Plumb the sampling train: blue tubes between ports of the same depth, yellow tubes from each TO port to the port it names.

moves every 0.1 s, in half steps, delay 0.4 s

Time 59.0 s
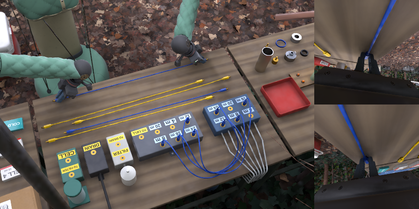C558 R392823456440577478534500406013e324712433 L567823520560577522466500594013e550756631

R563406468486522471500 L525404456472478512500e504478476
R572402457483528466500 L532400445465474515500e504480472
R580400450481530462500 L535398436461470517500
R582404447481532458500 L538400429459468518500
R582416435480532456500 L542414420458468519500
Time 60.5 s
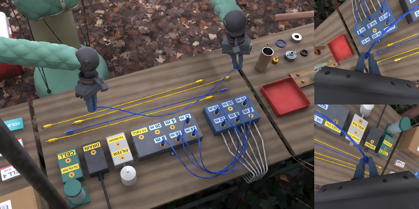C558 R449771406505592460443470424013e321695437 L595770461522591465407530521013e548750598

R611496424480528463500 L549494401464472513500
R618510443484522470500 L547508417470476509500
R625520458487518475500 L544516428475480509500
R623526475486516478500 L538524441478484507500
R618528493488514481500 L531526455481484507500
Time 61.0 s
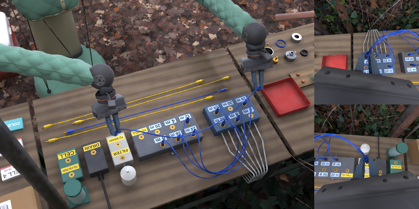C558 R475765380522577440415485450013e339702438 L610765430521577439402514483013e541752574

R599528526490510485500e624554548 L520524483486488504500
R579526562494506490500 L508522509489492502500
R556520597496504493500 L501520539
R544522623 L494520558
R536524630 L490522567500500500500
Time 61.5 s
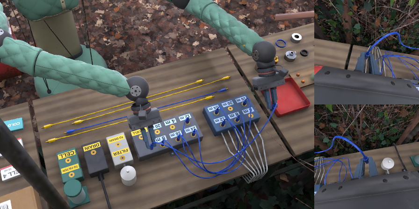C558 R507772375526567430407498464013e370713447 L620772416525566429406501467013e534752559

R534528623 L488528564
R528538602 L490540551
R518546574 L490554537
R509556544e540540520 L491568520
R501562521 L495576510
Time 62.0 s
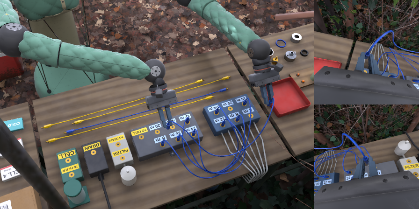C558 R519778405527565429406501465013e380714452 L619778430527564428406500465013e540762578

R498560508 L496576505
R498552504 L497564502
R497536502 L497544502
R497520502 L495526503
R497506502 L497508502
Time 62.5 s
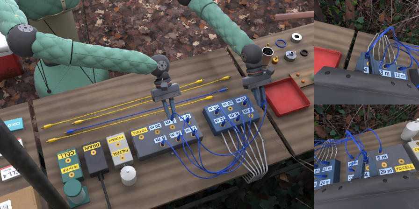C558 R523794416526565429406500465013e385721455 L619797435526564428406500465013e540771585

L497500502
hold
R497498499
hold
hold
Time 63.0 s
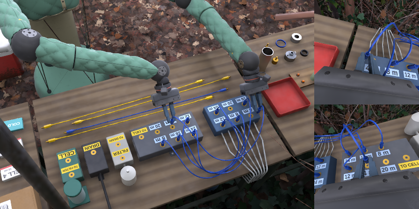C558 R523800416527565429406500465013e386724455 L619805435526564428406500465013e539774585

R498502501 L488494500
R499508503498500501500 L479492497
R502516503 L470492493
R505520504 L466494491
R502518503 L471496492
R499510503 L483500496
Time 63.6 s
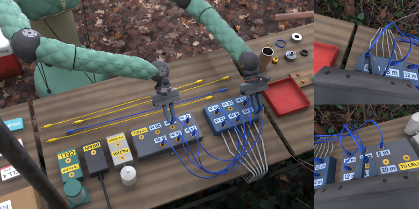C558 R523801416527565429406500465013e387725455 L617805435526564428406500465013e539774585

R498508501 L490504499
R498512501 L494508501
R497516502 L496512500
R497518502 L498518501503500501500
R496526498503500501500 L497526502506500501500
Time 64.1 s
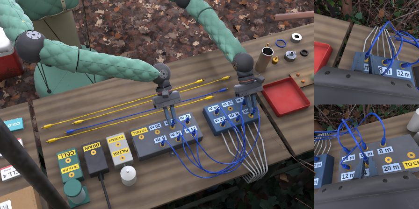C558 R524806416526565428406500465013e388728456 L612806433526564428406500465013e539775586

R496528498507500503500 L497532502
R496534498 L497536502507500503500
R497538499505502504500 L498542501
R497534499 L498542501
R496532498
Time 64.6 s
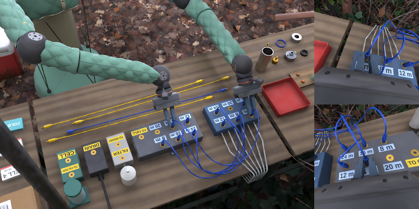C558 R524809417527564429406500465013e389732456 L612808433527564428406500465013e539776585

R496522498 L497530499
R496510498505500504500 L496518500507500503500
R494502499501500502500e507502503 L496504500503500501500
R494494499e508500505 L497496502500502500500
R494492499 L497494502
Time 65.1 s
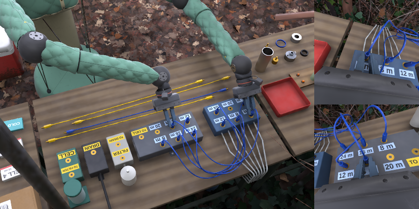C558 R524810417527564428406500465013e390733458 L612809433527564428406500465013e538777583

L497494502499500498500
hold
hold
hold
R496492500497500499511 L497494502497500499514
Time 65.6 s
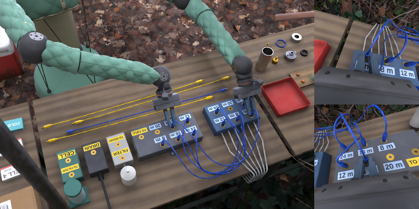C558 R524810417526565428406500465013e389731457 L612809433526565429406499465013e539776585

hold
hold
hold
R497492502 L495492503
R495486508 L494484509
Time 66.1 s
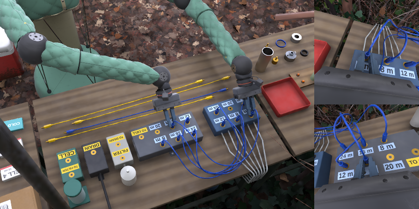C558 R524810417527564428406500465021e389730456 L612809433526564428406499465027e539776586

R489472516501500502500 L491470520502500499500
R479458527502498503500 L486456530503502498500
R462448530505494508497 L479446539510508496500
R439446526509486518500 L475444546518516491500
R413450516516478530496e440456469 L470448547531524485497
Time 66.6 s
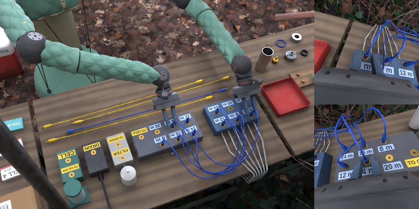C558 R524808417527564428406500465024e388728456 L611808434527564428406500465027e540776588

R390458505520470539500e423456463 L469456545539532480500
R374466498524464546496e416460463 L467464546547538478500
R366472496526462550500e418470466 L467470546552540477500
R370478496526462552500e428478474 L468476543552540477500
R376488497526462552500e443488481 L471488544551540475500
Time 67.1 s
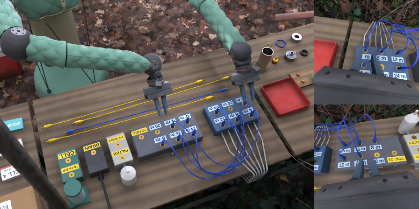C558 R509796423523574436412488453017e371714447 L606796444523574437403513479027e545767596

R381500499527460554500e456498485 L471498544552542474500
R387508497527460551500e471510487 L470508540553540476500
R391516495527462551503e480514491 L470514535552540477500
R393518494526462552500 L471514532551540475500
R393516494526462552500 L473512533551540475500
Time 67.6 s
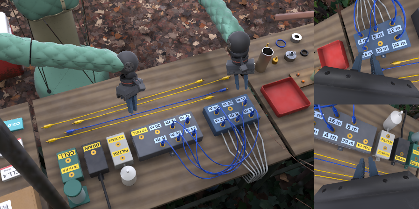C558 R476791422503591459445468423013e350705440 L598791456524591467409533525024e546756595

R393514494526462552495 L473512533551540475500
R393518494526462552500 L473516533551540475500
R400524494523464549500 L474524530547536478500
R413538493521470541500 L478536525541530482500
R430554494517476534500 L482552521533526484500
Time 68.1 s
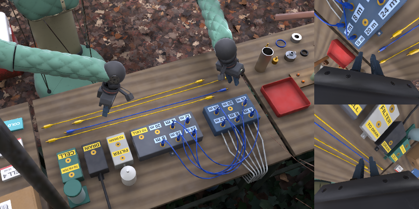C558 R448795421471593477491473404016e342704438 L591795465538592499435528570024e546751591

R446566496511480526500e524542497 L486562516525520487500
R461566498509486518500e528540499 L489564512518514491500
R474556500505492511500e525544499 L491554508511508495500
R482540502504494507500e521540499 L493538507507504496500
R488520500 L495518503503502498500
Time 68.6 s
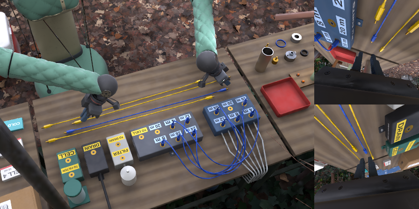C558 R426805419444580480525494403011e341709437 L586806472557580518463506593024e546751589

hold
hold
hold
hold
R494504499 L502502503
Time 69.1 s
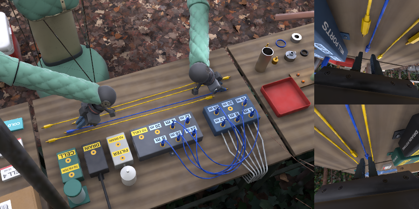C558 R421817419439577480532500405011e342714436 L585817473561576521468500595024e545755588

R489510497 L506506506
R486518497 L510514505
R486522497 L510520505
R488524500 L508522505
R493518500 L502518503
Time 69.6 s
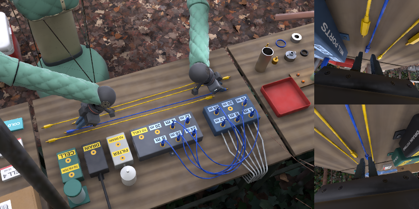C558 R421818418439577480532500405011e342715436 L585818474561577521468500595024e545755588

R497510499 L498512501
R498506501 L497506499
L497500499
R498500501500500500512
hold
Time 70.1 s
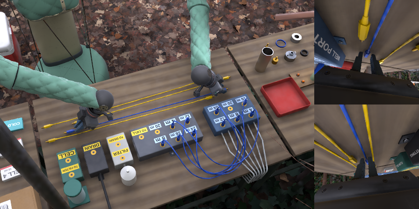C558 R418823418439577480532500405011e341718435 L587824475561577521468500595024e545757588

hold
hold
R496500498
R491500496
R482500494
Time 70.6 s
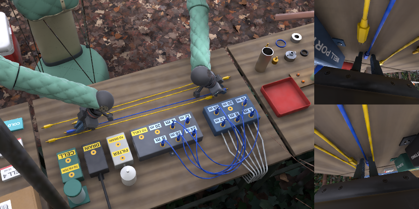C558 R419824418439576480532500405023e342718436 L587824475561576521468500595024e544757588

R469500491
R460500489
R466500491
R477502493
R486502497
hold
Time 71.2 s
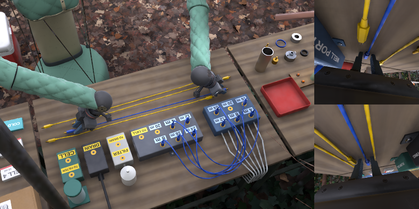C558 R415824417439577480532500405023e337718435 L587824475561576521468500595024e544757588

R493502500498502501477 L498500501498502501476
hold
R493502500500500500500 L498500501500500500500
hold
hold
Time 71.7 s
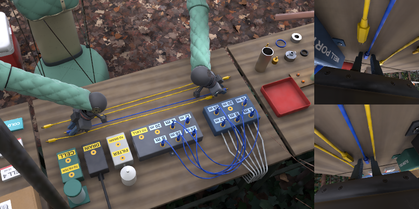C558 R412824415439577480532500405023e335717434 L587824475561576521468500595024e545757588

L497500499
R497502499500500500500
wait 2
R497494499 L497492499
R500484500 L496482498
R506464501499502498500 L493462497498498501500
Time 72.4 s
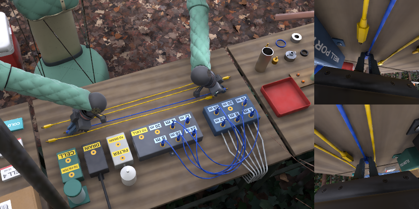C558 R411824415439576480531500405013e335717434 L587824475561577521468500595013e545757588

R511444503497504495500 L493442497494496501500
R522422501494510487500 L496422493487490506500
R534408493489516479500e499464506 L500408486479484511500
R549394484484524467500e493456507 L505392474467474516500
R557392481482530459500 L509390466461468520500
R560392475480534456500 L511390460457466522500
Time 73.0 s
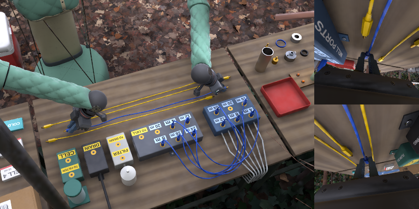C558 R413816415440578480529498404013e333712435 L587816473560578519466502594013e546754589

R563396468479536454500 L512396455454464521500
R563416461478536453500 L513412452452462521500
R563428454474536450500 L515428444450460522500
R561446446474538450500 L516444438449460525500
R558458442475538449500 L515456434449462525500
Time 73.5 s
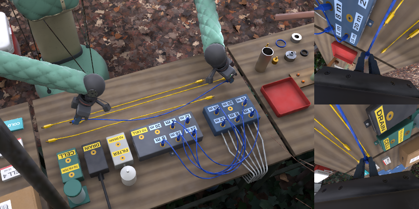C558 R428789410463591479500478403013e326699436 L589789465542591505441523577013e546747588

R559464440475538449500e511512498 L518462435448460523500
R559462440475536449500e518512498 L516462436450460522500
R560462441474536450500 L518462435450460522500
R560466441475536452500 L518462435450462522500
R569474441476536454500 L519470429452464521500
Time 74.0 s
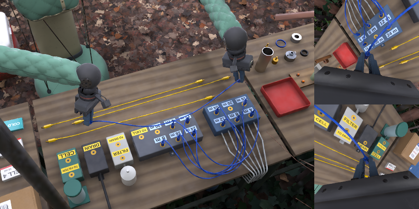C558 R445773396496594466455468417013e323697436 L594773449525593475413533536013e544748582

R582486442478532457500 L518484427458468519500
R595500445481526465500 L519502425465472515500
R606514451484522470500e619550513 L519512420470476512500
R612524461486518473500 L515520425473480510500
R607528476486516478500 L509526438479482508500
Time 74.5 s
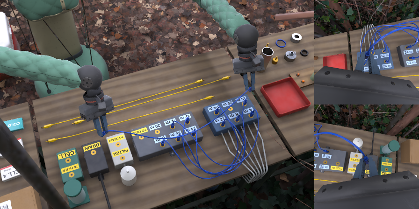C558 R462765381519581444419481444013e330700437 L600765431521580444402519491013e541753575

R594532507489512483500 L498530471483486506500
R575534541493508488500 L484532508488490503500
R552536580495506492500 L473532552491494501500
R534538608e551524518 L463534580
R523542620e543520516 L459540596
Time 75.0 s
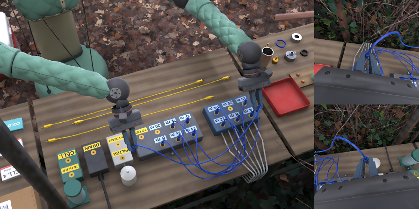C558 R491770370526568431408496462013e356711441 L605771412525567430405503469013e535758564

R519546613e543524516 L457544593
R515560596 L463558580
R513562574 L469564560
R511564552 L478566540
R506558532 L487556525
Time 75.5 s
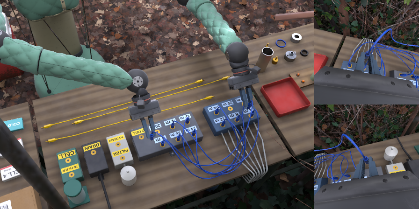C558 R503781394527564428406500465013e365713444 L597781429528563428406500465013e542769590

R501542516 L492540514
R499526510 L494526509
R499508506
L495500503
hold
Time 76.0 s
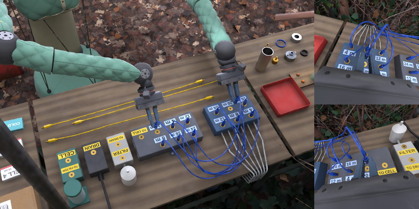C558 R506797409526565428406500465013e370721446 L592797441527564428406500465013e543776603

hold
hold
hold
R499506503 L496504500
R502516503 L491514501
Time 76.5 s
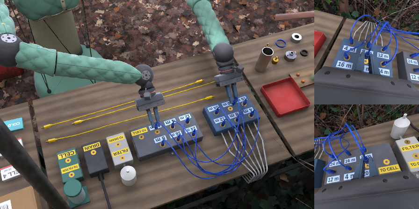C558 R507800410526565428406500465013e371722446 L591800442527564428406500465013e543777604

R504524502 L490524499
R504526502 L490524499
R499524503e522530510 L493522500501500502500
R497520502502500499500e522522510 L496518500
R498518501503500501500e520528509 L498518501
R497524499504500502500e520534509 L496520500503500501500
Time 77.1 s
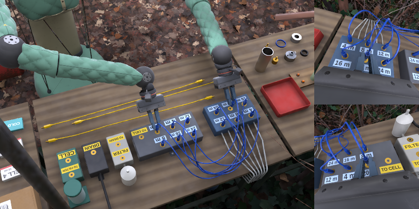C558 R508805410526565428406500465013e373725447 L590805441527564428406500465013e542779604

R497528499504500502500 L497528499506500501500
R497534499506500501500 L497536499
R497540499507500503500 L497538499507502503500
R497540499508500505500 L497544499509500504500
hold
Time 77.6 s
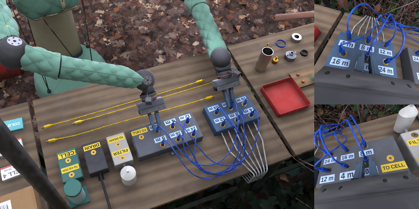C558 R508808410527565429406500465013e374728447 L590809441527564428406500465013e542780603

R497536499 L497540499
R497526499507500503500 L497522499507502503500
R497514499504500502500 L497510499504502502500
R497504499 L497500499503500501500
R496498500503500501500 L496494500
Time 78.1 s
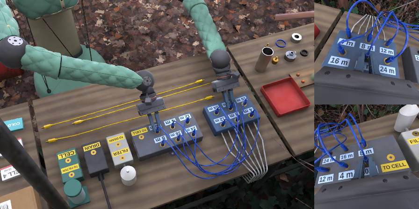C558 R508810410527564428406500465013e375730448 L590810441527564428406500465013e541781602

R496496500 L496492500
R496496500500500500500 L496492500500500500500
hold
hold
hold
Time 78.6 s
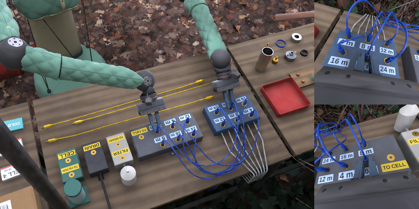C558 R508809410526565429406500465013e374728447 L590810441526564428406500466013e542781603

R496496500500500500514 L496492500499500498514
hold
hold
L497492502500500500500
hold
hold
